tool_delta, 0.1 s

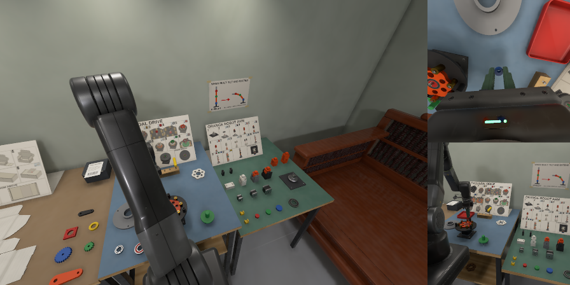R -291 661 536, 0 100 0, -61 0 79, 18. Base. Camera 740, 0 58 81, 100 0 0

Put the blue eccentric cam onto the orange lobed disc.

R500486489500500471482 B500500500
